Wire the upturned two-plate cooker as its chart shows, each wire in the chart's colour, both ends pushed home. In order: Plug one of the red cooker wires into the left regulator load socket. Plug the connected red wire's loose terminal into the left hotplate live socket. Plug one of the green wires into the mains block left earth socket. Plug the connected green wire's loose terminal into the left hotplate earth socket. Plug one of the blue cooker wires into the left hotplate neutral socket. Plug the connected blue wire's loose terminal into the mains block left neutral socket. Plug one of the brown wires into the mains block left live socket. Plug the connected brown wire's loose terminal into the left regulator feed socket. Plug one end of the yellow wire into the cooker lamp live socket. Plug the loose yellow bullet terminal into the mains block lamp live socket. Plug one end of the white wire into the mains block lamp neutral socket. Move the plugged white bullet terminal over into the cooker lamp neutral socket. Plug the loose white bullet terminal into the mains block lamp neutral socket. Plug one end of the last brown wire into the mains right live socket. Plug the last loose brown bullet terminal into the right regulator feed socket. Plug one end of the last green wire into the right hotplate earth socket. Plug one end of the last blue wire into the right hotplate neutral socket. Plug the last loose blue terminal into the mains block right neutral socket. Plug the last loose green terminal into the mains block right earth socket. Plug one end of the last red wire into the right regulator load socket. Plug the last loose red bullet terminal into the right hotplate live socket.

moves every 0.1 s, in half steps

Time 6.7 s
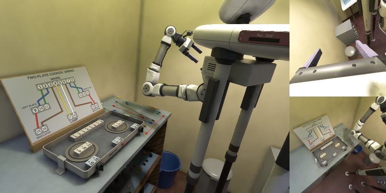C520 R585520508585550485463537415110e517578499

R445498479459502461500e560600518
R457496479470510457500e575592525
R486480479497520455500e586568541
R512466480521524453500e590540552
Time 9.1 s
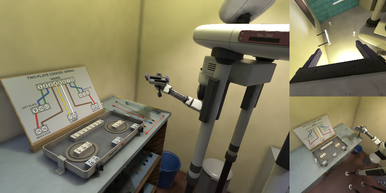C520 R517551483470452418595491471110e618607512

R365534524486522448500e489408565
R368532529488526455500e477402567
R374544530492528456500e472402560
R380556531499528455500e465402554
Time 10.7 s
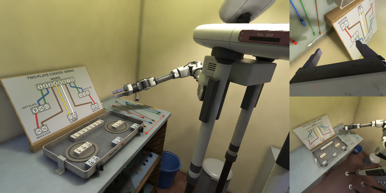C520 R455599520409535477500445416110e591542535

R497524558520520480500
R499520555520518481500
R501516549518516483500
R501510545515514485500
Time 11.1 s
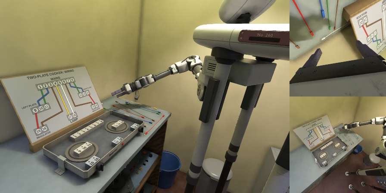C520 R455603531413549494483458411110e586533534

R502506539513512486500
R503502535513510488500
R503502527510508492500
R504502523507508493500e493492496
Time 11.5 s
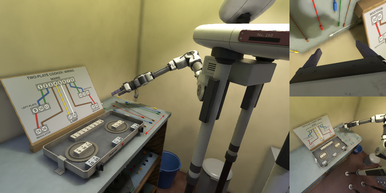C520 R455604538417556505473468409110e582526532

R503500515505506495500
R502498509
hold
hold
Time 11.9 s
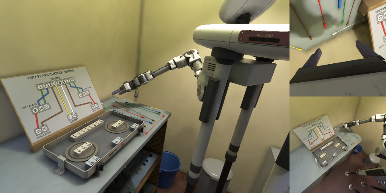C520 R456604540419557508470470409110e581525531

hold
R509506514504506493496
R521514529505514485489
R534520547509524475500e468446475
R543524559510530469480e466450475
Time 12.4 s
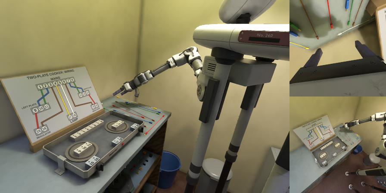C520 R459606545425564517460476412100e578519529

R551526571515536464500e471468482
R557528574518540463487e480496496
R562530569516542460500e486520508
R570526561514542458480e491532513
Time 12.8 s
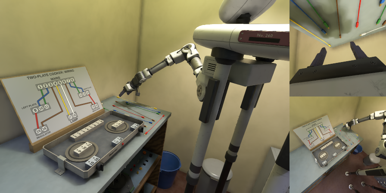C520 R470612559450577541435498424077e574517527

R577514535506538450500e491532513
R580504508497532444474e491534513
R576496476485526442500e489540514
R570496453475520442482e487550516
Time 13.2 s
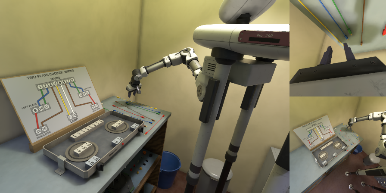C520 R486613562491588547424524440037e573524530

R560496432466512444500e476540510
R552498421461508450500e465524501
R542500412458504455500e458514496
R533504407457500459500e458518496
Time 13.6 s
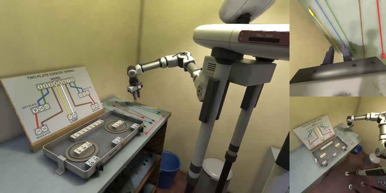C520 R497612548525594524430535437025e567529531

R523508403454498464500e460530498
R517508401451496468500e459540500
R511508402449496472500e461548501
R505510401446494475500e460548498
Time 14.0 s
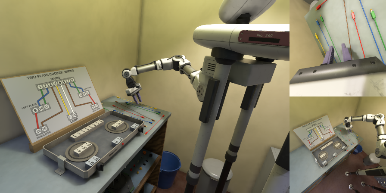C520 R501613528546589495439527425025e560536530

R500512404445492479500e459534492
R497512410449492482500e457532490
R497516424458494488500e469540494
R499524441467496491500e480546498
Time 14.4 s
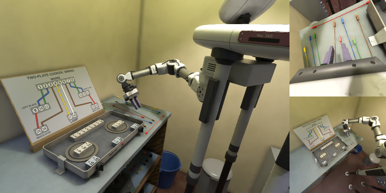C520 R501616511558575469446507416025e552544529

R505534462478498496500e494538501
R510538482
R507526493
R502512498
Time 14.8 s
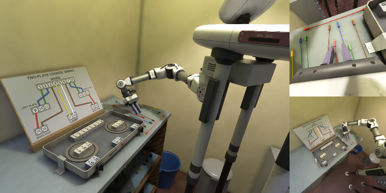C520 R502622505560571462447500415025e551550529

R500502500
hold
hold
R491480506
R481460513
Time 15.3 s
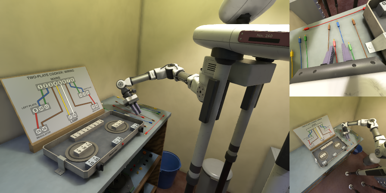C520 R501622506560571462447500415025e551550529

R472444517e478470489
R470438519e471450482
R468428520e469448480
R469430521e475464483
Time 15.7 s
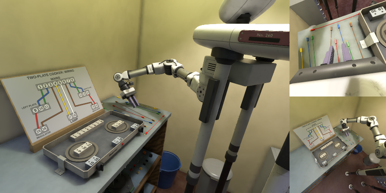C520 R495609509560571462447500415025e546542526

R484468511e485486491
R500510502
R507524497500500498500
hold
